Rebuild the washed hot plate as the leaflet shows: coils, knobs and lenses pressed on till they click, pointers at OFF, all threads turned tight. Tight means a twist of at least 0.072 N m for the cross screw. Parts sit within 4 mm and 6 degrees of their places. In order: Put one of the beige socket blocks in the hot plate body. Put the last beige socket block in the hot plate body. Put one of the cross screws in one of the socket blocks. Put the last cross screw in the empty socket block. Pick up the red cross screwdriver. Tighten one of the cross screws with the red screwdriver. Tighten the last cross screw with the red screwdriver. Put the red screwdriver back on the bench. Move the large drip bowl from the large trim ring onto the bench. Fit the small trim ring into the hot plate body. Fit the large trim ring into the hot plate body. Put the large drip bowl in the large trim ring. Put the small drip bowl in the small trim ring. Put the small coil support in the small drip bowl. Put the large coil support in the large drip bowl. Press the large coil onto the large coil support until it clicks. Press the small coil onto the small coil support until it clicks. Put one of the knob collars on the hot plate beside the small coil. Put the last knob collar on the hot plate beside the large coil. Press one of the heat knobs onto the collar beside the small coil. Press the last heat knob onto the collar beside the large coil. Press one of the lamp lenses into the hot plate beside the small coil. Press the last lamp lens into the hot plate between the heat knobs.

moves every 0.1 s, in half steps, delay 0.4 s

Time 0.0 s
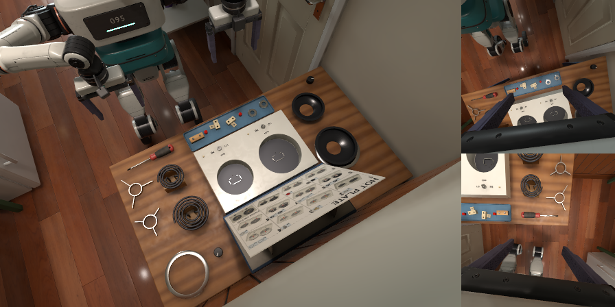C568 R409696368500600500407500463128e335640372 L503675408500600500593500537128e506620482

hold
R500494500 L500494500
R500482500e500482500 L500482500e500482500
R500466500e500464500 L500466500e500464500
R500454500e500456500 L500454500e500456500
R500448500e500454502 L500448500e498456498
R500454500e500458502 L500454500e498458500
R500462500e500462500 L500462500e500460500
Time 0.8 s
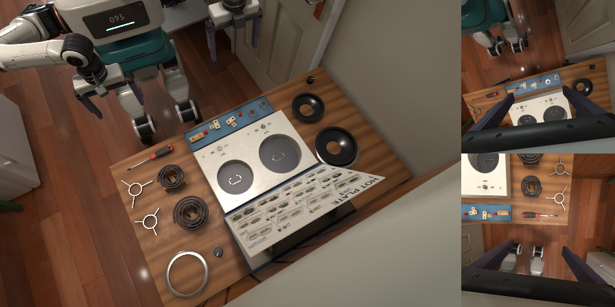C568 R410693368500600500407500463128e335639372 L503672408500600500593500537128e505618482

R500466500e500462498 L500464500e502462500
R500472500e500464498 L500472500e504464501
Le502478502
hold
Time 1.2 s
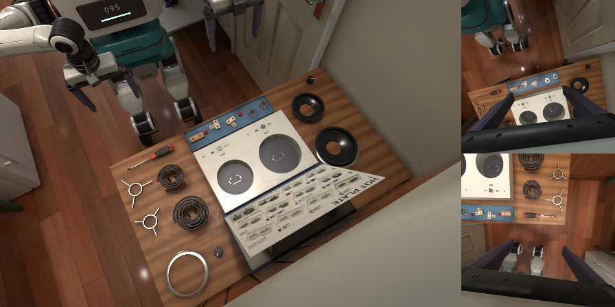C568 R409683368500600500407500463128e335629373 L503662408500600500593500537128e505608482

hold
hold
hold
hold
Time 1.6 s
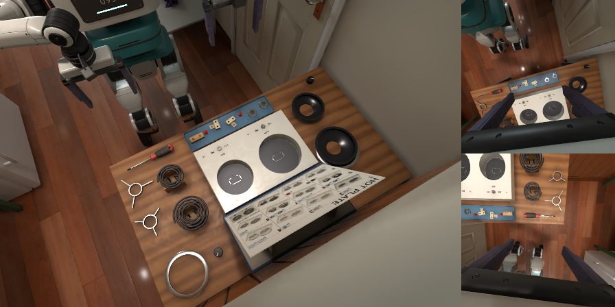C568 R409678368500600500407500463128e335622372 L503657408500600500593500537128e506601482

L502498502
L509498504
L516498509496502499500
L523498513494504499500e505504525
L529500518494504499500e504504530
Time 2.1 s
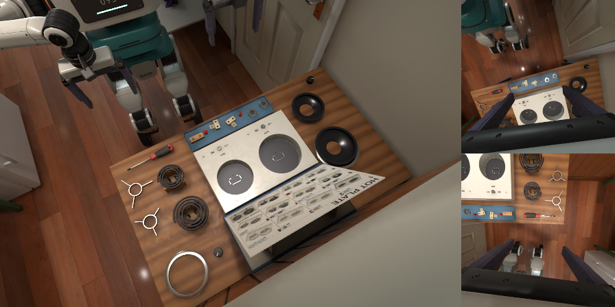C568 R409678368500600500407500463128e335622372 L503657408500600500593500537128e506601482

L535500521494506499500e508508535
L540502526492508500500e509512543
L546504531492508500500e511518549
L546508535490510500500e513524552
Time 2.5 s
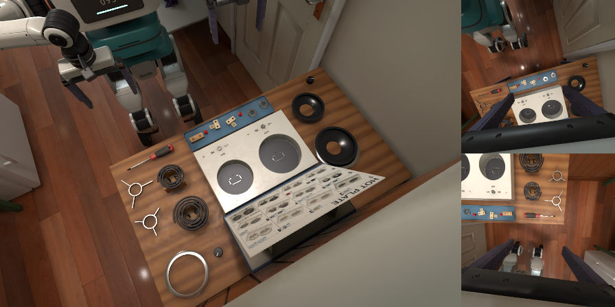C568 R409678368500600500407500463128e335622372 L507657411500600497594501535128e507603487

L546514535488514501500e514530556
L544522535488518501500e514536556
L540528534488520501500e516542554
L535534529486522501500e517548552
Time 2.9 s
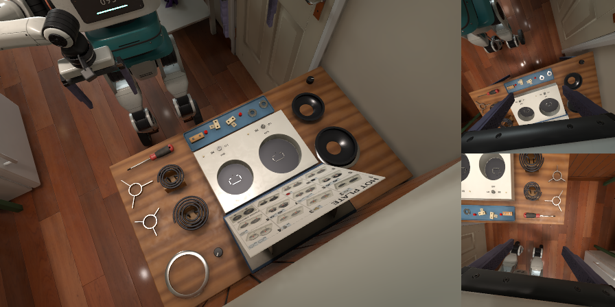C568 R409678368500600500407500463128e335622372 L515657416500600491595503531128e509605495

L525542523486526501500e516556548
L516548515484532499500e518564543
L507552503484536499500e520570535
L494556493482540500500e521572522
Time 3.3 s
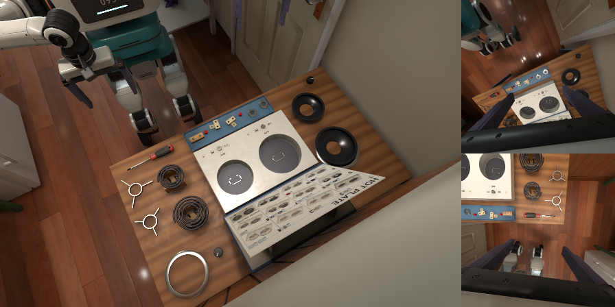C568 R409678368500600500407500463128e335622372 L526663424497598480599507515128e513616511

L482560483481546498500
R500500500 L472558475483550496500e520574500
L463558469484554493500e520572489
L454560467486556493500e520566479
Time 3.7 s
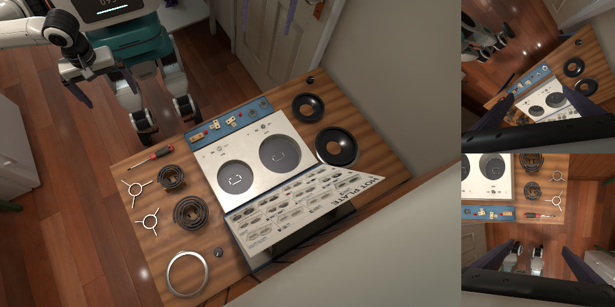C568 R409678368500600500407500463128e335622372 L528672427491595470599507492128e516628517

L446558467488560490500e521558467
L442556470489564488500
L443552473491564486500e517546455
Re500500500 L442550476495564485500e514534450
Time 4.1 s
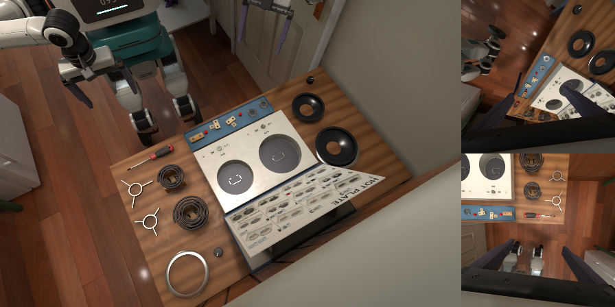C568 R409678368500600500407500463128e335622372 L523685421480591462589501455128e521644518

L442544478494566483500e513524448
L438540479494574481500e514516440
L445536483496568480500e510506443
L456530487496564480500e507500449
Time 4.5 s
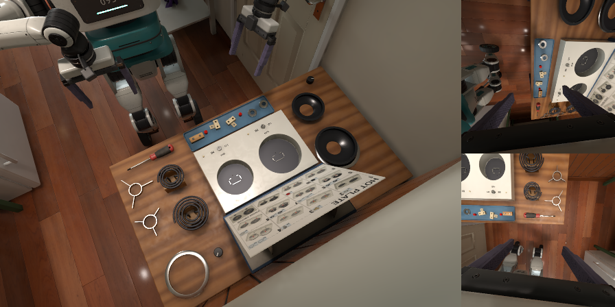C568 R409678368500600500407500463128e335622372 L510698414471590467558489419128e525656509

L461526490496562480500e505494448
L467522491497558478500e504488450
L474518493497554478500e502482454
L479514498500552480500e501480457
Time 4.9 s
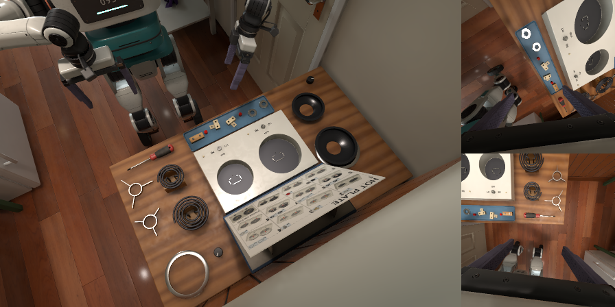C568 R409678368500600500407500463128e335622372 L498707410469593479509481402128e527660497

Re500500500 L487512499502548481500e498478462
L494510499502542481500e497476466
L498506500501538484500e496480474
L498504500501534485500e495480475
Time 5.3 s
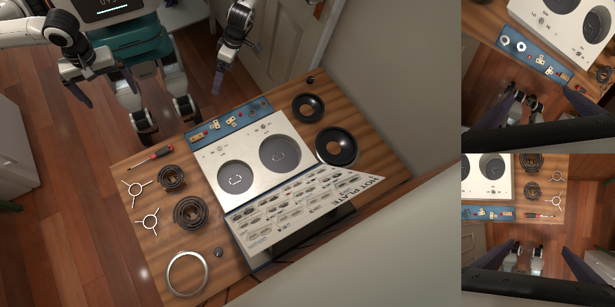C568 R409678368500600500407500463128e335622372 L491712408478597490462482409128e528658486

L502504502503528487500
L504502501504522489500e496482482
L504500499502516491500
L502502502501512494500
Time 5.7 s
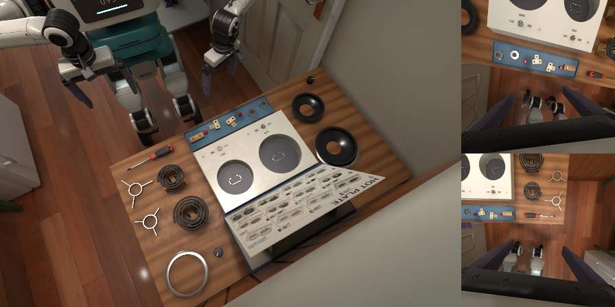C568 R409678368500600500407500463128e335622372 L489714408490599496432490428128e528653478

L502502502501506496500e500492498
L502500500500502498500
hold
hold
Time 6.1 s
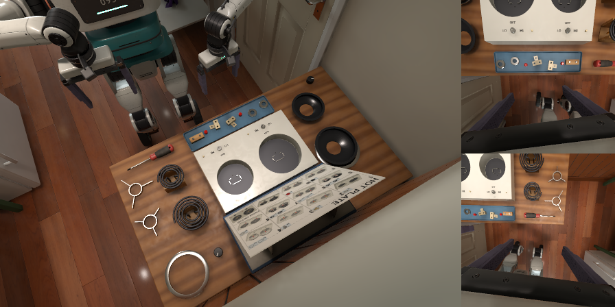C568 R409678368500600500407500463128e335622372 L489714408499600500418499442128e527649474

B500500501
B500500506
B500500514
B500500524
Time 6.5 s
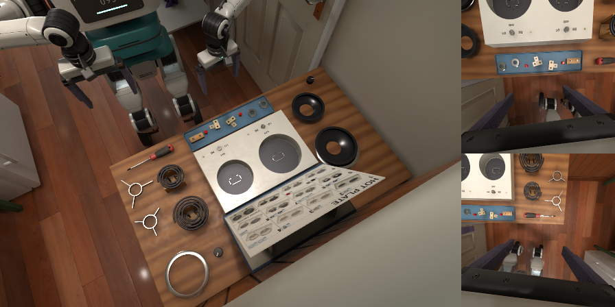C568 R409678368500600500407500463128e335622372 L490714408500600500417500444128e527648474

R502500502 L500500502 B500500532
B500500539
L500500502 B500500546
R502500500 B500500554
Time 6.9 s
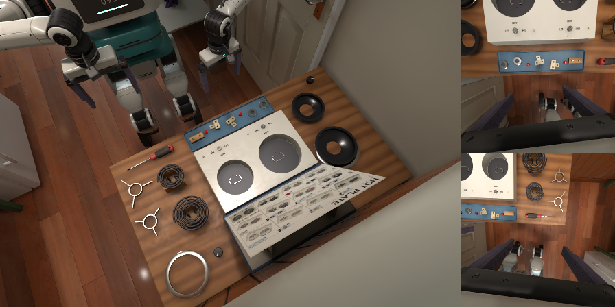C568 R413678368500600500408500460128e337622371 L492714411500600500419500441128e527648477

B500500560
B500500565
B500500570
L500500502 B500500574
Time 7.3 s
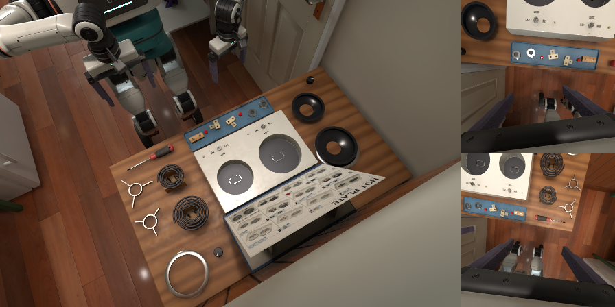C568 R426678372500600500414500449128e350622366 L499714425500600500427500431128e526648493

B500500577
B500500579
B500500580
B500500580
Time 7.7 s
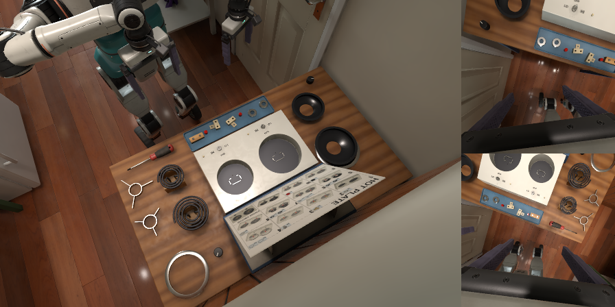C568 R450678384500600500429500430128e380622359 L508714452500600500445500416128e517648527

B500500580
B500500579
B500500576
B500500572
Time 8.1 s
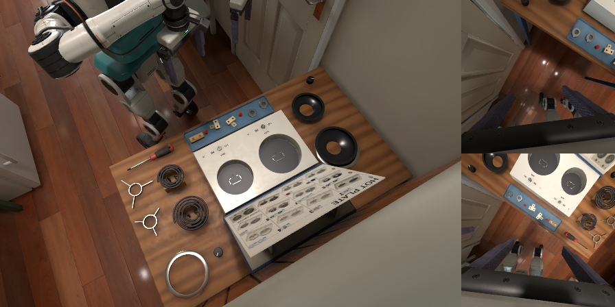C568 R469678399500600500445500416128e402622360 L511715478500600500465500406128e505648550

B500500568
B500500564
B500500558
B500500552
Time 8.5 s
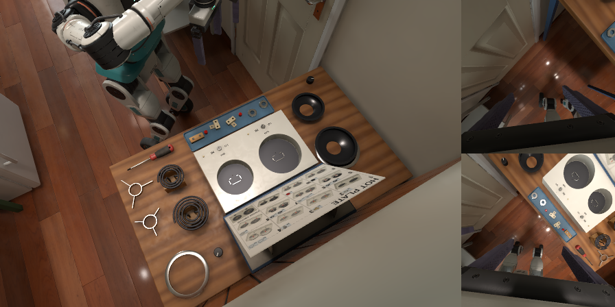C568 R485678420500600500467500406128e429622366 L507715507500600500488500401128e484648576

L502500498 B500500545
B500500537
R500500498 B500500529
B500500521
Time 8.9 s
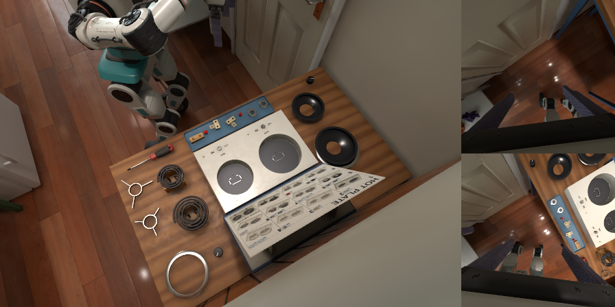C568 R494678439500600500485500401128e450622376 L499715529500600500507500400128e462648592

B500500513
R500500498 L502500498
B503500495
B507500485
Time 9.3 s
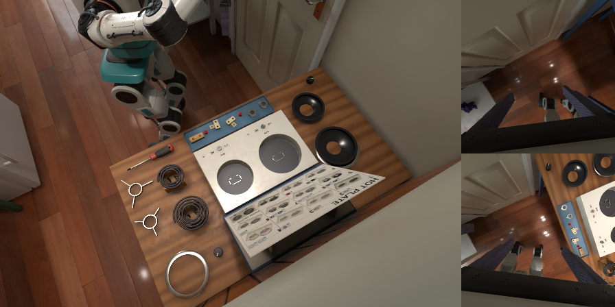C568 R497678451500600500497500400128e463622385 L492715540500600500518500402128e447648601

B511499476
B515499468
B518499460
R502500498 B522499452
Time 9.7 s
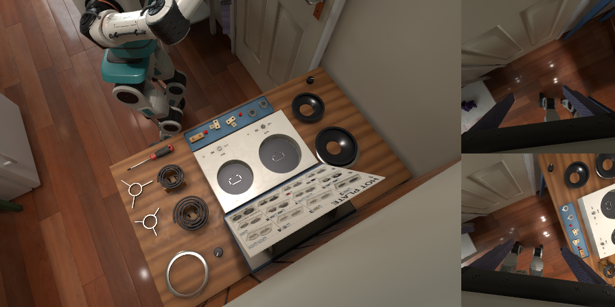C568 R497678450500600500496500400128e464622385 L493714540500600500518500402128e447648601

L502500498 B525499444
B528499438
R500500498 B530498432
B532498428
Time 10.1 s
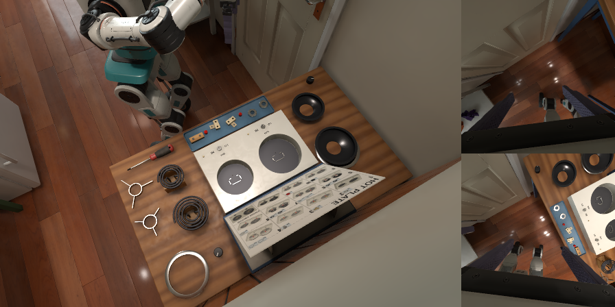C568 R501678438500600500486500401128e461622377 L506715528500600500507500400128e465648594

B534498424
B535497422
B535497421
B535497420
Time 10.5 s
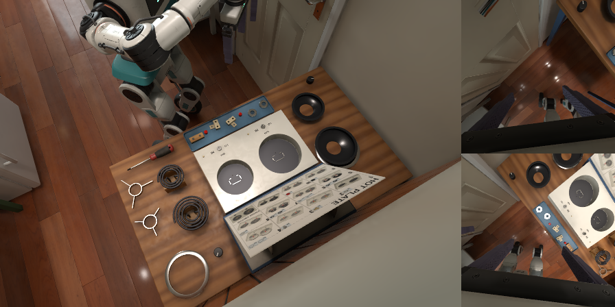C568 R504678415500600500466500406128e453622364 L527715502500600500487500401128e498648576

B535498421
B535498423
B533498426
B531498430
